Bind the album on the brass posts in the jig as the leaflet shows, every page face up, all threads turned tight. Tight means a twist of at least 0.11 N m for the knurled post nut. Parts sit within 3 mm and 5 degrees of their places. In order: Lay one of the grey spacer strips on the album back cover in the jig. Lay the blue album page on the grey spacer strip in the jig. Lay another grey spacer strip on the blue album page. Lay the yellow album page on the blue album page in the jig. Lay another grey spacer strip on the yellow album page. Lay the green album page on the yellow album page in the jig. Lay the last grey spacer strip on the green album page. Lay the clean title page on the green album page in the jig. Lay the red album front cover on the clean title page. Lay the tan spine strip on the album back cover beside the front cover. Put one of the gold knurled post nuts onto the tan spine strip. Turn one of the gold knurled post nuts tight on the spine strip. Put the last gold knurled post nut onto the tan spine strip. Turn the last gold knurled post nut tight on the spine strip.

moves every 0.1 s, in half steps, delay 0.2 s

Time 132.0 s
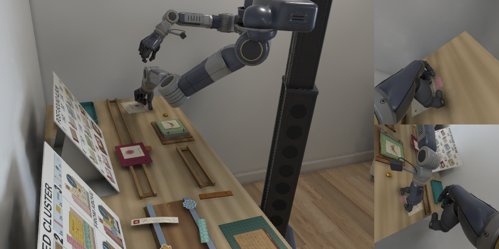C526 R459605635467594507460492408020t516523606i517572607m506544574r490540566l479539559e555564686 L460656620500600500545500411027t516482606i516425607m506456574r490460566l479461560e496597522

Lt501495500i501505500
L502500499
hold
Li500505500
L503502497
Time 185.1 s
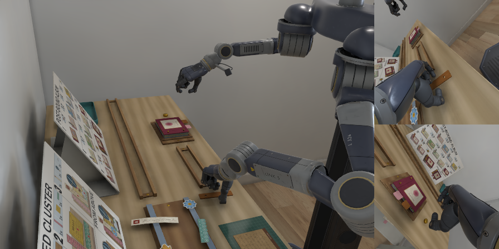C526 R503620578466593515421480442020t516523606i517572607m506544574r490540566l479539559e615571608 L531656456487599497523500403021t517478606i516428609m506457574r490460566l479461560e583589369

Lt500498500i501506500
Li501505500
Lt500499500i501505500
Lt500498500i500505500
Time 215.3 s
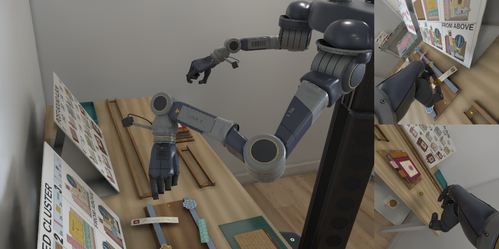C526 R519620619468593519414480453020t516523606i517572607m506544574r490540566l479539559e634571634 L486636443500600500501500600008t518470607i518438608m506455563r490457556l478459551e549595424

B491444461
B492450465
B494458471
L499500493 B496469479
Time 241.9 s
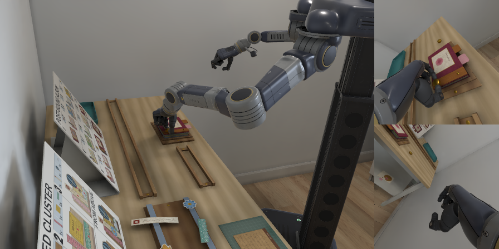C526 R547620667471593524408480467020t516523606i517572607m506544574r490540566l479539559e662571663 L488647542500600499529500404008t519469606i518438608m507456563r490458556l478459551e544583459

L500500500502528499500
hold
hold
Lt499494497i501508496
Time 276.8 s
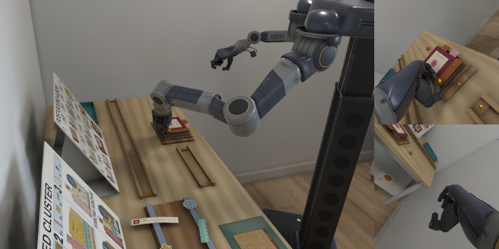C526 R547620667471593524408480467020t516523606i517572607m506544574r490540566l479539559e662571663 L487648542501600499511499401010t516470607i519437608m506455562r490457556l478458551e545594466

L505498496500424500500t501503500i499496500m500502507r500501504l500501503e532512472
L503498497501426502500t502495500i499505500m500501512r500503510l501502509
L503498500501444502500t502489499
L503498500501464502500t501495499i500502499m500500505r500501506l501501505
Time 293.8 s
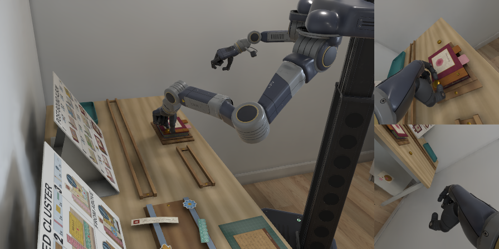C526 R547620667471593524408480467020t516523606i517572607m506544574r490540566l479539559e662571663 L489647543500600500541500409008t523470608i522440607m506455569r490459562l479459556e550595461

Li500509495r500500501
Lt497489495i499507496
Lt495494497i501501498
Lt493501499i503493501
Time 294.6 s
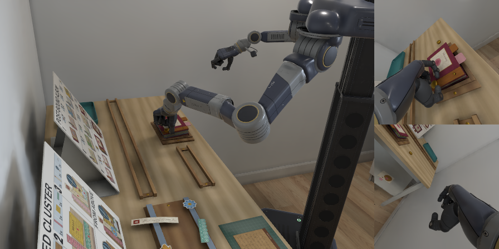C526 R547620667471593524408480467020t516523606i517572607m506544574r490540566l479539559e662571663 L489648543500600500541500409011t515471607i528436607m506455569r490459562l479459556e550596461

Lt507500499i492499500
Lt499500500i501500500m500500501
Li499499500m500501504r500500502l500500502
Lt497501499i498499500m500501505r500501503
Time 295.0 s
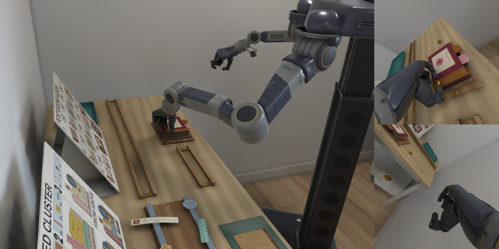C526 R546620667471593524408480467020t516523606i517572607m506544574r490540566l479539559e662571663 L488648543500600500541500409014t521473607i520434608m506455569r490459562l479459556e550596461

Lt499500499r500501503
Lt499499499i497500500l500501501
Lt499499499m500500501
Li499501500l500501501
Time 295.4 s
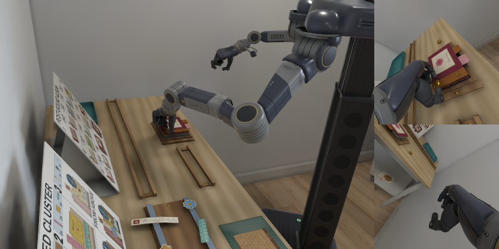C526 R547620667471593524408480467020t516523606i517572607m506544574r490540566l479539559e662571663 L488648543500600500541500409015t518474607i519433608m506456574r490460565l479459558e550596461

Lt499499499
hold
Lt500499500
hold
Lt500499500
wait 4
L501480502t500503500i500496500
L500460506503498500500t500504501
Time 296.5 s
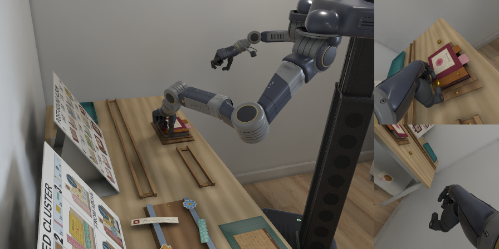C526 R547620667471593524408480467020t516523606i517572607m506544574r490540566l479539559e662571663 L488648543500600500541500409013t517473606i517433608m506456574r490460566l479461559e550596461

L500460521507490502500t500505500i500495500
L500472537513482502500
L501484552517476504500
L499492562518472505500
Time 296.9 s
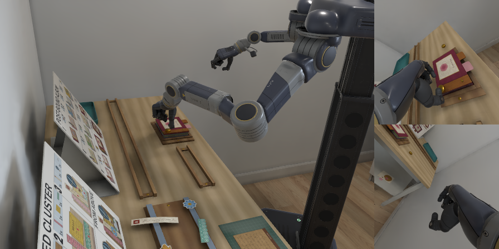C526 R547620667471593524408480467020t516523606i517572607m506544574r490540566l479539559e662571663 L488640548499600505548505412021t517478606i517428608m506456574r490460566l479461559e549595462

L500496567519470507500e507530529
L498498565521470508500e512536535
L501500565520470511500e520544544
L501500565520470511500
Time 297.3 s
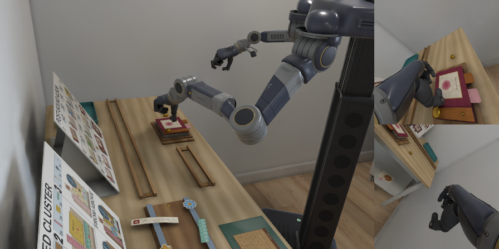C526 R547620667471593524408480467020t516523606i517572607m506544574r490540566l479539559e662571663 L487639562491598518565519426021t517478606i517428608m506456574r490460566l479461559e551602468

L500500567519470513500
L500500567516470512500
L501504565515472514500
L501508562515474514500
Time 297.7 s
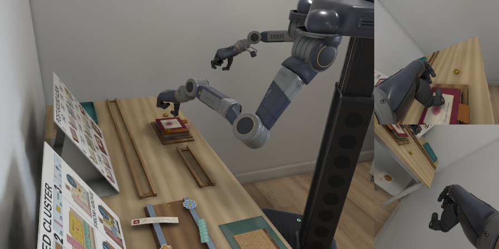C526 R547620667471593524408480467020t516523606i517572607m506544574r490540566l479539559e662571663 L486639578478594528577534446021t517478606i517428608m506456574r490460566l479461559e557613482

L500516555511480509500e514520559
L500520548507486508500e501508547
L499520538505490506500e499502538
L501520528503494503500
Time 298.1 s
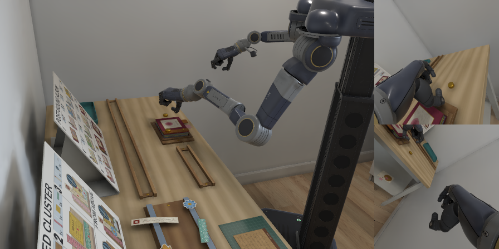C526 R547620667471593524408480467020t516523606i517572607m506544574r490540566l479539559e662571663 L485642589468590530581543460021t517478606i517428608m506456574r490460566l479461559e561617492

L501512513
L500502503
hold
hold
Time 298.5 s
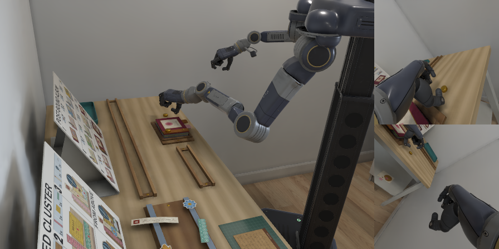C526 R547620667471593524408480467020t516523606i517572607m506544574r490540566l479539559e662571663 L485645595465588531582545464021t517478606i517428608m506456574r490460566l479461559e560617499

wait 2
L499502498496500495500
L497506500491500489500
L496508501486500483500
L496512501482500479500
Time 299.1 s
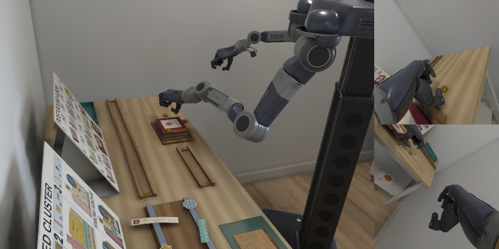C526 R547620667471593524408480467020t516523606i517572607m506544574r490540566l479539559e662571663 L484646595467590529583542463021t517478606i517428608m506456574r490460566l479461559e558616499

L493512501479500476500
L494512502479500476500
L494512502479500476500
L494514502480500477500
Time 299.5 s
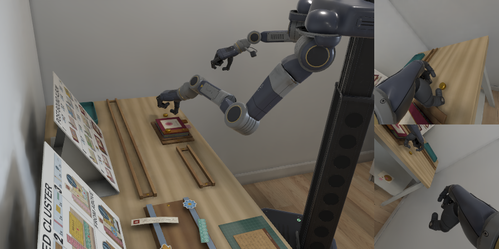C526 R547620667471593524408480467020t516523606i517572607m506544574r490540566l479539559e662571663 L483649595482597515588523459021t517478606i517428608m506456574r490460566l479461559e549609505

L494514502484500482500
L496514501488500486500
L499518498493500492500
L500522497
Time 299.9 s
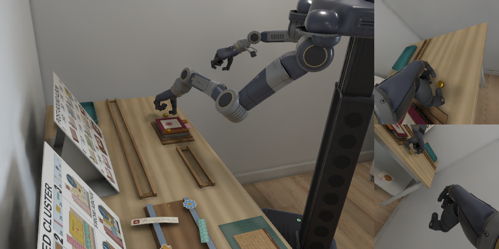C526 R547620667471593524408480467020t516523606i517572607m506544574r490540566l479539559e662571663 L483652596496600503590505457021t517478606i517428608m506456574r490460566l479461559e544603511

L502516496
hold
hold
L502498499
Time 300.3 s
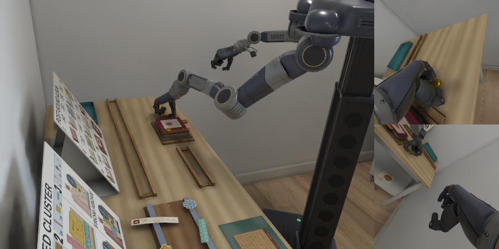C526 R547620667471593524408480467020t516523606i517572607m506544574r490540566l479539559e662571663 L483656595500600500590500457021t517478606i517428608m506456574r490460566l479461559e544602513

Lt500496500i500504500
Lt500495500i500505500
Li500505500
Li500505500
Li500505500
Lt501499500i501505500
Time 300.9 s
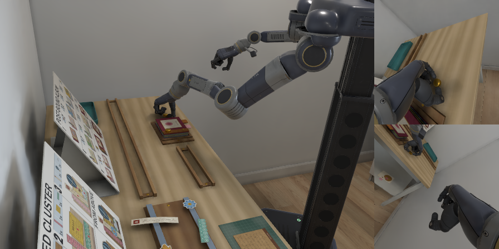C526 R547620667471593524408480467020t516523606i517572607m506544574r490540566l479539559e662571663 L483656596500600500590500457014t517474606i517433608m506456574r490460566l479461559e544602513

Lt501497500i501505500
Lt501496500i501505500
Lt500499500i500501500
Lt500498499i500502498m500500499r500500499
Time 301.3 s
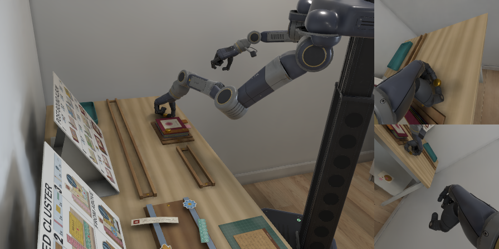C526 R547620667471593524408480467020t516523606i517572607m506544574r490540566l479539559e662571663 L483656596500600500590500457010t518472607i518438608m506456574r490460566l479461559e544602513

Lt500496498i501504497m500500497r500500497l500500497
Ll501500497
Lt500496498i501506498m500500497r500500497
Lm500500497r500500497l501499498
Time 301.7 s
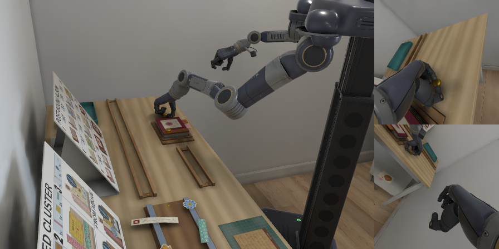C526 R547620667471593524408480467020t516523606i517572607m506544574r490540566l479539559e662571663 L483656596500600500590500457008t518470606i518438608m506456572r490460563l479461557e544602513

Lm500500497l500500498
Lm500500497r500500497l500500498
Lm500500497r500500497l500500498
hold
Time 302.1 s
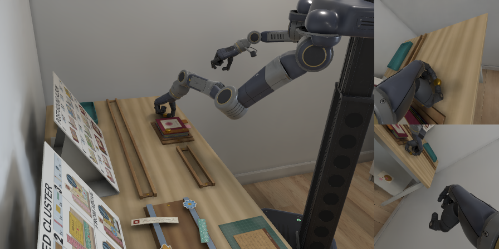C526 R547620667471593524408480467020t516523606i517572607m506544574r490540566l479539559e662571663 L483656596500600500590500457008t518470606i518438608m506456569r490460561l479460555e544602513

Lm500500497r500499498l500499498
hold
L500492497m500500497r499499498l500499498
L500484497
L502478499
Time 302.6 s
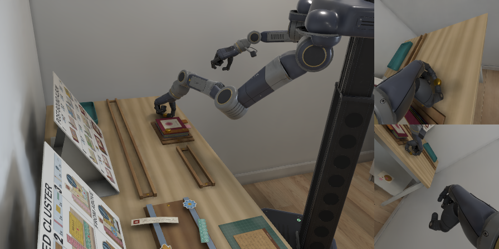C526 R547620667471593524408480467020t516523606i517572607m506544574r490540566l479539559e662571663 L483656596500600500590500457008t518470606i518438608m506456565r491459558l479459552e544602513

L502478499m500499499r500498499l500499499
L502468499
L502458496
L503448495500496500500e486484496
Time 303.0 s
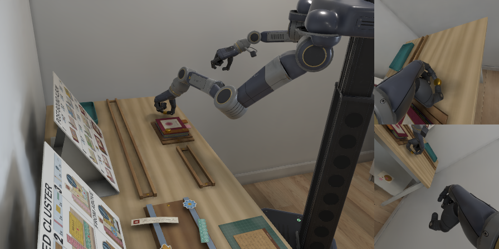C526 R547620667471593524408480467020t516523606i517572607m506544574r490540566l479539559e662571663 L483653596500600500590500457008t518469606i518438608m506456563r490459556l478459551e543602513

L506448489500490500500
L513462478500482500500
L518482466500472500500
L521496460500466500500
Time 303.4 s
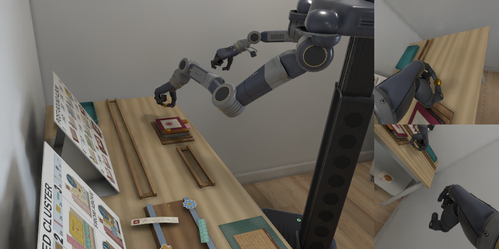C526 R547620667471593524408480467020t516523606i517572607m506544574r490540566l479539559e662571663 L483641594499600500592501462008t518469606i518438608m506455563r490457556l478458550e541600511

L521500460499464498500
L521500460499462498500
L523498459500462500500
L523498459500464500500
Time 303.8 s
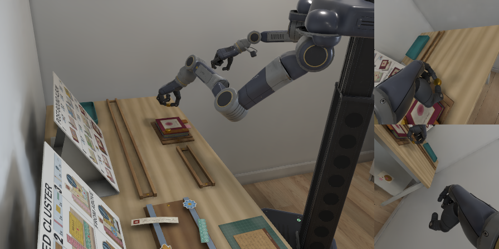C526 R547620667471593524408480467020t516523606i517572607m506544574r490540566l479539559e662571663 L487640587500600500599501483008t518469606i518438608m506455563r490457556l478458550e544603510

L523500459499464498500e506508498
L521500460499464498500e504506499
L520500459499464498500e508508501
L521500460500462500500e510508502
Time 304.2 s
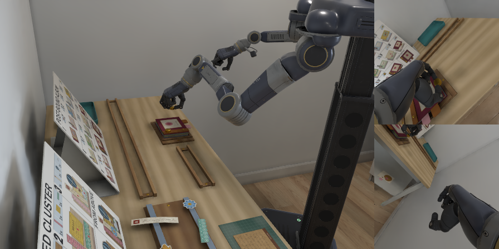C526 R547620667471593524408480467020t516523606i517572607m506544574r490540566l479539559e662571663 L492640578500600500599500511008t518469606i518438608m506455563r490457556l478458550e546606508

L523498459500462500500
L523498459499464498500
L521500458499464498500
L520500459500464500500
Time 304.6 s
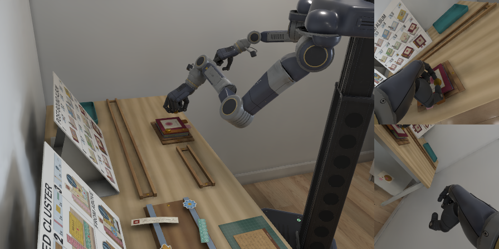C526 R547620667471593524408480467020t516523606i517572607m506544574r490540566l479539559e662571663 L496640570499600500592500539008t518469606i518438608m506455563r490457556l478458550e549608508

L521500460500464500500
L518498466499468498500
L516498473499474498500
L513498475500478500500e535524522
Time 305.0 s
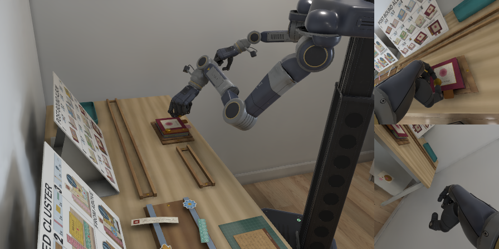C526 R547620667471593524408480467020t516523606i517572607m506544574r490540566l479539559e662571663 L501640561500600500578500562008t518469606i518438608m506455563r490457556l478458550e551611508

L512496477501478502500e570538547
L513500473498478501500e577536555
L515502471497478500500e564524545
L516504467497480500500e552516532
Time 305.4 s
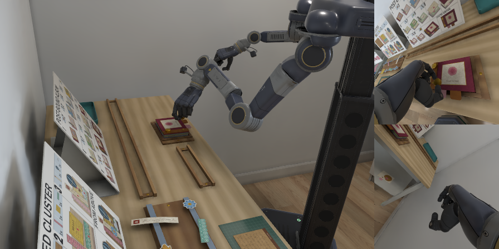C526 R547620667471593524408480467020t516523606i517572607m506544574r490540566l479539559e662571663 L504640556500600501564499577008t518469606i518438608m506455563r490457556l478458550e564617516

L518508460498480501500e547514517
L521512458500482500500e541514507
L520512462500486500500e530512498
L513508473500492500500e519508494
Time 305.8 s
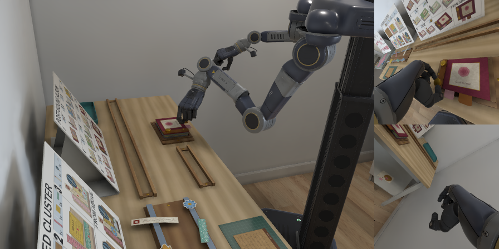C526 R547620667471593524408480467020t516523606i517572607m506544574r490540566l479539559e662571663 L508642548500600500551500586008t518469606i518438608m506455563r490457556l478458550e574621520

L507504486
hold
hold
hold
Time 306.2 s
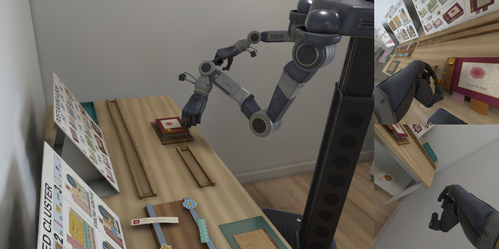C526 R547620667471593524408480467020t516523606i517572607m506544574r490540566l479539559e662571663 L510643544500600500547500588008t518469606i518438608m506455563r490457556l478458550e577622519

hold
L487498509
L475500517
L478506514
L490510506
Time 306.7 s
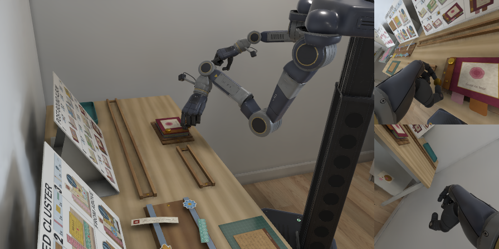C526 R547620667471593524408480467020t516523606i517572607m506544574r490540566l479539559e662571663 L508643545500600500547500588008t518469606i518438608m506455563r490457556l478458550e575621521

L497506500
hold
hold
L502500499
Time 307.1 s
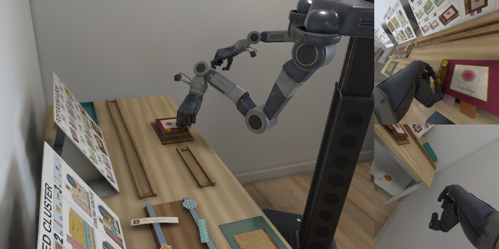C526 R546620667471593524408480467020t516523606i517572607m506544574r490540566l479539559e662571663 L505645547500600500547500588008t518469606i518438608m506455563r490457556l478458550e574620522

hold
hold
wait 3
L500502497498498501500t499498499i501507497
hold
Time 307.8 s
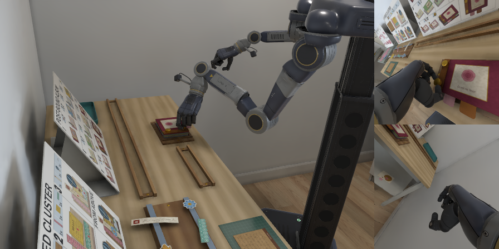C526 R547620667471593524408480467020t516523606i517572607m506544574r490540566l479539559e662571663 L505645547500600500547500588008t518469606i518438608m506455563r490457556l478458550e574620522

L502504499501500502500
L503504497
L503504497
L502502499t500499499i501506497
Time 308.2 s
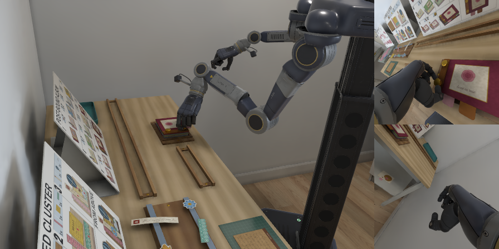C526 R547620667471593524408480467020t516523606i517572607m506544574r490540566l479539559e662571663 L505646547499600500546500589008t517470607i518438608m506455563r490457556l478458550e574621522

L502504499t500500499i501504498m500500502r500500501l501501501
Lm500501503r500501503l501501503
L500502497m500501504
Lr500501503l500501503
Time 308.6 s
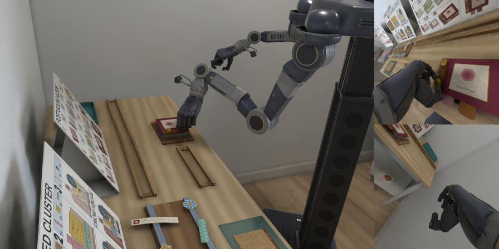C526 R547620667471593524408480467020t516523606i517572607m506544574r490540566l479539559e662571663 L505647547499600500546500589009t517470607i518438608m506455564r490458557l479459551e575621522

hold
hold
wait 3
L500500497500544500500t500498499i501505498m500500501
L499500496499588498500t500497499m500499500r500500499l501500499
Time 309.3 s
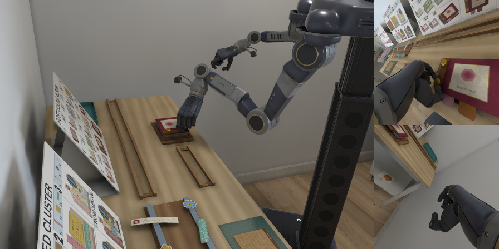C526 R547620667471593524408480467020t516523606i517572607m506544574r490540566l479539559e662571663 L505647547499600500546500589009t517471606i518439608m506456567r490459560l478460554e575621522

L499500496499604498500i501506497m500500498r500499498l500499498
L499500498500604500500t500496499i501507497
L499500498500604500500t500495498i501508496m500500497r500499498l500499498
L500500500500604500500t500494497i501509495r499499498
